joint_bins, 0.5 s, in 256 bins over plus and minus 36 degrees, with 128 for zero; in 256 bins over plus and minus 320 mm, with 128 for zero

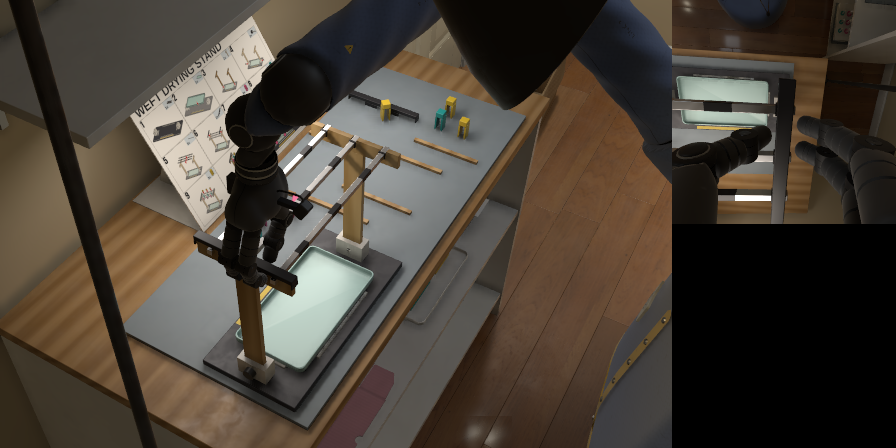R joints 133 6 -112 93 -67 41 95, 714 148 336, 1 5 -100, 11 99 5, 26, tips 0 -25 176, 15 23 177, -15 23 178. Torso joints 627. Base. Camera 248 908 1318, 29 -64 -71, -91 -41 0

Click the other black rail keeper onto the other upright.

133 129 129 126 124 131 124 36 128 130 128 128 127 128 128 127 128 128 128 128 128
